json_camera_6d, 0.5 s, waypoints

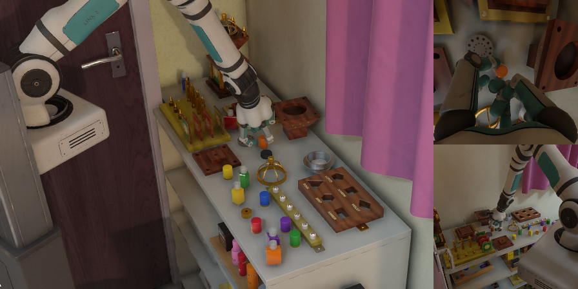R 132 -38 1956, 29 53 80, 85 24 -47, 33, tips 0 -29 147, -21 7 88, -10 -13 112, -17 23 146, -39 -13 146. Base. Camera 1115, -8 -83 -55
{"arm": {"position": [0.132, -0.038, 1.956], "rotation": [0.446, -0.811, 0.380, 0.847, 0.245, -0.472], "gripper": 0.033, "thumb": [0.000, -0.029, 0.147], "index": [-0.021, 0.007, 0.088], "middle": [-0.010, -0.013, 0.112], "ring": [-0.017, 0.023, 0.146], "little": [-0.039, -0.013, 0.146]}, "base": [0.000, 0.000, 0.000]}

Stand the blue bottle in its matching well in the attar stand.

{"arm": {"position": [0.115, -0.071, 1.957], "rotation": [0.640, -0.678, 0.361, 0.725, 0.377, -0.576], "gripper": 0.035, "thumb": [0.000, -0.029, 0.147], "index": [-0.020, 0.007, 0.093], "middle": [-0.012, -0.016, 0.105], "ring": [-0.018, 0.023, 0.146], "little": [-0.039, -0.013, 0.146]}, "base": [0.000, 0.000, 0.000]}
